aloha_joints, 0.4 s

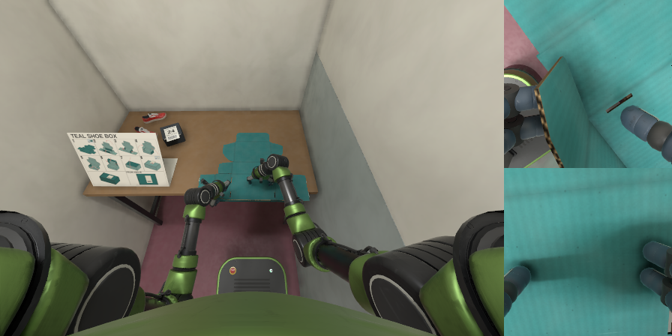R joints -14 12 84 36 -81 101, 548 -46 19, 11 -3 -99, -1 -100 3, 90, tips 0 -56 145, 12 52 147, -12 50 146. L joints -4 -16 115 26 -56 136, 459 158 48, 20 -1 -98, 77 -62 17, 46, tips 0 32 129, 12 -32 131, -12 -31 131. Torso joints 665. Base. Head 0 57. Camera 100 0 857, 54 0 -84, 0 -100 0
[-0.062, -0.271, 2.008, 0.457, -0.981, 2.380, 0.37, 0.000, 0.032, 0.129, 0.012, -0.032, 0.131, -0.012, -0.031, 0.131, -0.242, 0.202, 1.467, 0.632, -1.412, 1.762, 0.71, 0.000, -0.056, 0.145, 0.012, 0.052, 0.147, -0.012, 0.050, 0.146, 0.665, 0.000, 0.000, 0.000, 0.000, 0.996]

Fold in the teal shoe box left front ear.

[-0.133, -0.021, 1.852, 0.613, -1.406, 2.066, 0.37, 0.000, 0.033, 0.130, 0.012, -0.031, 0.130, -0.012, -0.031, 0.130, -0.251, 0.204, 1.444, 0.606, -1.404, 1.759, 0.70, 0.000, -0.053, 0.146, 0.012, 0.052, 0.147, -0.012, 0.052, 0.147, 0.664, 0.000, 0.000, 0.000, -0.001, 0.996]
